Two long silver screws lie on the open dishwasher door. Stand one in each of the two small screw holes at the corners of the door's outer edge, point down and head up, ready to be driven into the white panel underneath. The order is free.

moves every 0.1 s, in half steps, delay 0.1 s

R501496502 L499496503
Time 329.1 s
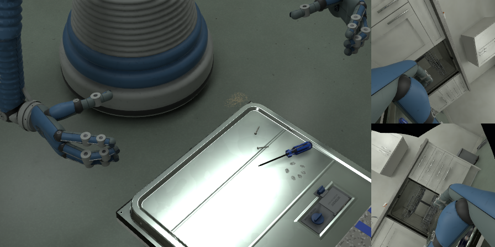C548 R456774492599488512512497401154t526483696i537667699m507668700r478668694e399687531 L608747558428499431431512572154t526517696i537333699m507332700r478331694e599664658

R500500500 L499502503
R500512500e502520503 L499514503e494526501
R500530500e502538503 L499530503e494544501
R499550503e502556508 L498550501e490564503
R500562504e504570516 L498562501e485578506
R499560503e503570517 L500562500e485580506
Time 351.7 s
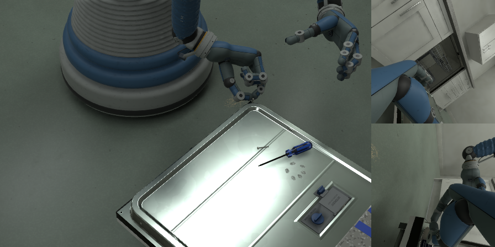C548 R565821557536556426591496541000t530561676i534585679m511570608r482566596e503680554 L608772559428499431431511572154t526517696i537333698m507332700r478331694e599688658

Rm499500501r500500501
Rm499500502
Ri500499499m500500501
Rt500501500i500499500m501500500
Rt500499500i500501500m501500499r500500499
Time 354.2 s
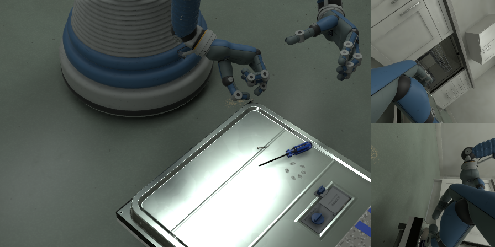C548 R565819558536556426591496541005t530553676i532597678m511570619r482565607e503679554 L608772559428499431431512572154t526517696i537333698m507332700r478331694e599688658

R483432530500504500500
R483426526503506498500e512454481
R484432512509512495500
R485446495517518490500
R487462473524524486500
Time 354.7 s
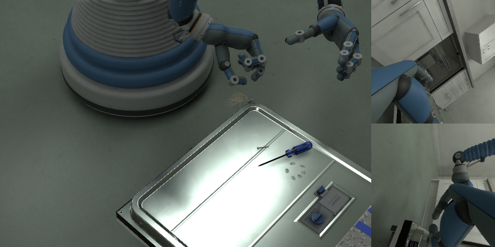C548 R562807564535558427592494540005t530553676i532597678m511570619r482565607e506670551 L608772559428499431431512572154t526517696i537333698m507332700r478331694e599688658

R491476459530528483500
R491486448531530482500
R491490443533532481500
R489492444535532480500
R489492444535532480500
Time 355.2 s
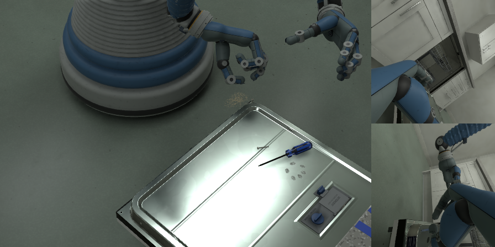C548 R559802557528569434596479519005t530553676i532597678m511570619r482565607e500667540 L608772559428499431431511572154t526517696i537333698m507332700r478331694e599688658

R489492444535532480500e440506440
R489492444535530480500
R489492444535530480500
R487492445535530480500
R489492444535532480500
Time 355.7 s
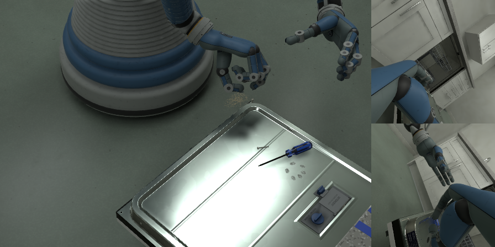C548 R557802546524581447594466490005t530553676i532597678m511570619r482565607e489667528 L608772559428499431431511572154t526517696i537333698m507332700r478331694e599688658

R488492442535532480500
R486494443535532480500
R486496443535530480500
R486498443535530480500e431508459
R486502443535530480500e431512463
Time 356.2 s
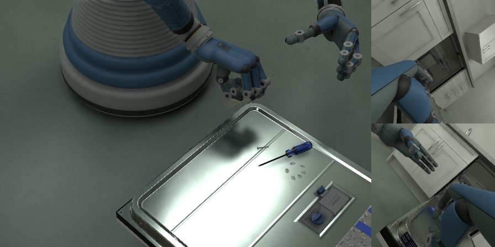C548 R555802536524590463583461460005t530553676i532597678m511570619r482565607e477666518 L608772559428499431431511572154t526517696i537333698m507332700r478331694e599688658

R485504442535532480500e431514468
R485506444535532480500e433512471
R486504443535532480500e435512475
R484506443533530481500
R484506443533530481500
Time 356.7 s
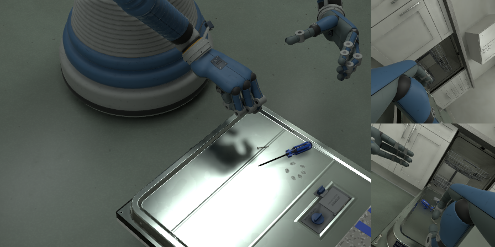C548 R553803525530594481567465434005t530553676i532597678m511570619r482565607e463668511 L608772559428499431431512572154t526517696i537333698m507332700r478331694e599688658

R485506444535530480500
R485506444535532480500
R485506444535532480500
R483508445535532480500
R483508445533530481500
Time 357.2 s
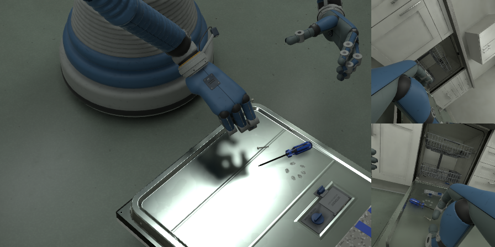C548 R551806515539592497546478414005t530553676i532597678m511570619r482565607e451669506 L608772559428499431431511572154t526517696i537333698m507332700r478331694e599688658

R484506447533530481500
R483506450530528483500e451518495
R486506460526524485500
R489504469519518489500
R494500481512512493500
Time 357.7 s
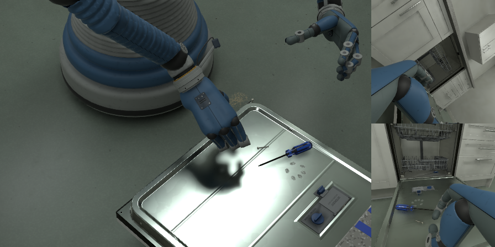C548 R549808505550586509525495403005t530553676i532597678m511570619r482565607e440672504 L608772559428499431431511572154t526517696i537333698m507332700r478331694e599688658

hold
hold
hold
R507500501
R519504501
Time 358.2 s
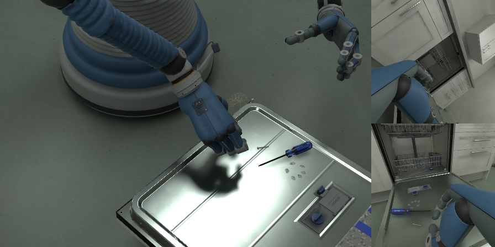C548 R548808503553584511520500402005t530553676i532597678m511570619r482565607e437672504 L608772559428499431431511572154t526517696i537333698m507332700r478331694e599688658

R536510503
R550514504
R559518503498502501500
R558520501
R545524502
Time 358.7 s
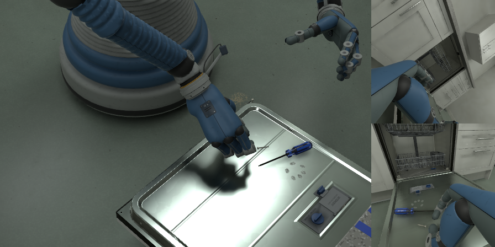C548 R555811503553584511521500402005t530553676i532597678m511570619r482565607e444675506 L608772559428499431431511572154t526517696i537333698m507332700r478331694e599688658

R529528502
R513526502
R504520500
hold
hold
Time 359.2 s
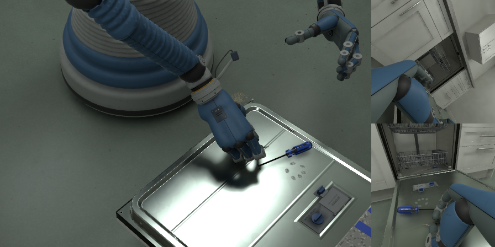C548 R562816503553584511520500402005t530553676i532597678m511570619r482565607e451679511 L608772559428499431431511572154t526517696i537333698m507332700r478331694e599688657

R498498501
hold
hold
R498504501
R498508501
R498514504
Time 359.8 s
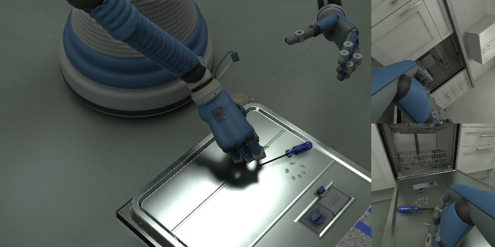C548 R562817503553584510520500402005t530553676i532597678m511570619r482565607e451680511 L608772559428499431431511572154t526517696i537333698m507332700r478331694e599688658

R498514504
hold
hold
R500500500t499500500
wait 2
Rt499504501i500496501
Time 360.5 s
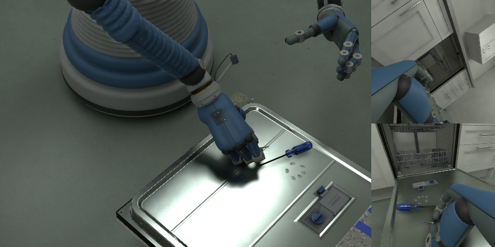C548 R562820504553584510520500402005t530553675i532597678m511570619r482565607e451682512 L608772559428499431431511572154t526517696i537333698m507332700r478331694e599688658

hold
Rt499504500i500495500
Rt499503500i501494500
Rt499503500i501494500
R500500500i501495500
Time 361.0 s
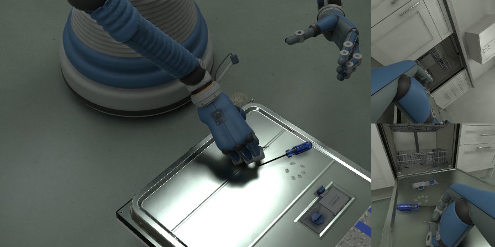C548 R562820504553584510520500402000t531558676i533590679m511570619r482565607e452682512 L608772559428499431431511572154t526517696i537333698m507332700r478331694e599688658

Rt499503500i500496499
Rt499503500
Rt499504500i500498500
Rt499500500i500499500
Rt499501499i501497498m500500498r500500497
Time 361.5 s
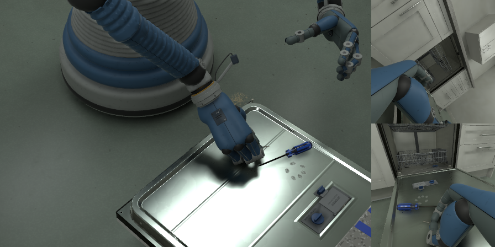C548 R562820504553584510520500402000t531561676i533586679m511570619r482565607e452682512 L608772559428499431431511572154t526517696i537333698m507332700r478331694e599688658

Rt499502498i501496497m500499495r500500495
Rm500499495r500500495
Rt499503499m500500495r500500495
Rm500500495r500500495
Rm500500495r500501495
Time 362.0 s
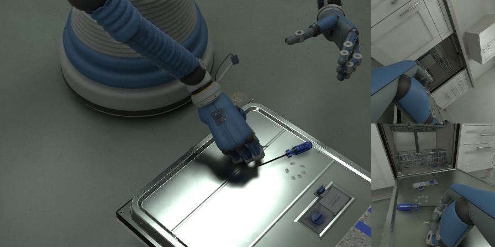C548 R562820504553584510520500402000t531560675i534585678m511570612r482565599e452682513 L608772559428499431431511572154t526517696i537333698m507332700r478331694e599688658

Rm500500495r500501496
Rm500500495r500501496
Rm500500495r500501496
R498498501
R498494501m500501497r500502497
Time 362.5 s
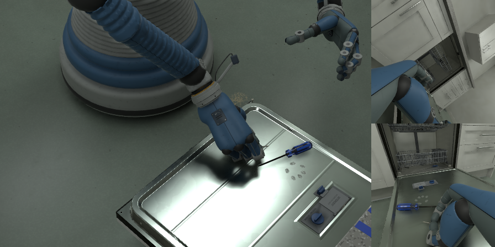C548 R562820504553584510520500402000t531560675i534585678m511570604r482567592e452682513 L608772559428499431431511572154t526517696i537333698m507332700r478331694e599688658

R498488501e496504500
R498482501m500502498
R500470500i500498499m500501500r500500501
R500460500t501502500i500498500m500500503r500499503
R500452500m500499505r500499505
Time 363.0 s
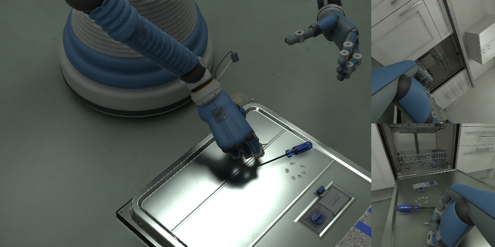C548 R562817504553584510519500402000t529560675i534585678m511572602r482568591e450681512 L608772559428499431431511572154t526517696i537333698m507332700r478331694e599688658

R500454500m500499505r500499504
R499464503
Rt501503499m500500501
Rt501503498i501497498m500501499r500500499
Rm500501498r500501498
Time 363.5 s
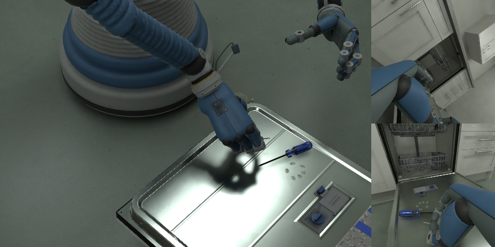C548 R562810504553584510519499402000t530560676i533585679m511570607r482567595e449676508 L608772559428499431431512572154t526517696i537333698m507332700r478331694e599688658

Rt500502499i500499499m500500499r500500499
Rm500499502r500499502
hold
R494494497497496499500m500500503r500500502
R487492494496492500500
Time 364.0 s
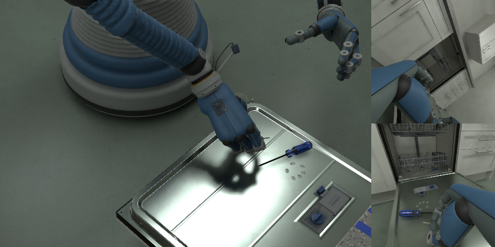C548 R562810504553584510520500402000t530560676i533586678m511570608r482566596e449675508 L608772559428499431431511572154t526517696i537333698m507332700r478331694e599688658

R472490486489484501500
R460488482484476504500
R445486476478468506500t501502499i500498499r500500501
R436484472476464507500
R430484471473460506500t501503499i501497499m500500498r500500499e442478478
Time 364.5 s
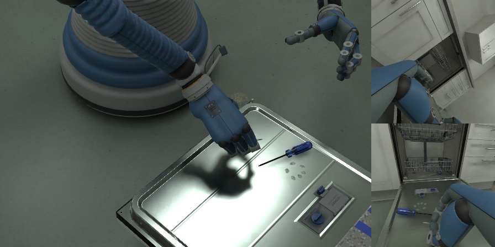C548 R555809500550586509533490406000t530560676i533586678m511570609r482567597e445673505 L608772559428499431431512572154t526517696i537333698m507332700r478331694e599688658

R428482467472460507500m500500497r500500497e437476478
R428484470473458509500i501496499m500501496r500501496
R428484470473458509500t501504498m500501496r500501496
R428484470473458509500i500496498m500501496r500501497
R428482470472458507500t501505498r500501498
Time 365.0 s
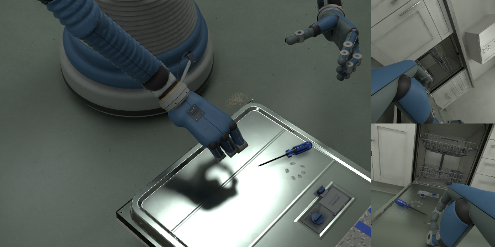C548 R540806493543590504559475423000t530560676i534585679m511572604r482568592e432666500 L608772559428499431431512572154t526517696i537333698m507332700r478331694e599688658

R426484471473458506500
R427482468473458506500
R427484468474458508500
R425484469473460509500e448478493
R428484470473460509500e449476495
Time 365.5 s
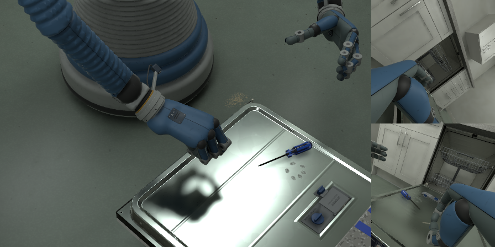C548 R526803486538592498580466451000t530560676i533585679m511572602r482569591e421660497 L608772559428499431431512572154t526517696i537333698m507332700r478331694e599688658

R428484470473458509500
R428486470473458509500
R427490468473458509500
R425494469473460509500
R425500469473460509500
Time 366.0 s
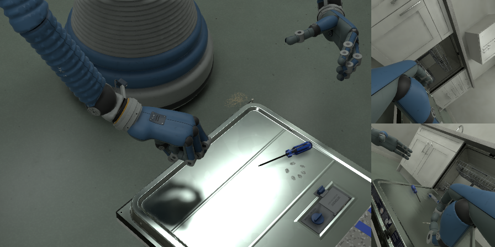C548 R511801479535593489592464484000t530560676i533585679m511572602r482569591e411654496 L608772559428499431431512572154t526517696i537333698m507332700r478331694e599688658

R428502470473458509500
R428506470473458509500
R428508470473458509500
R428508470473460509500e515498498
R428508470473458509500e513500499
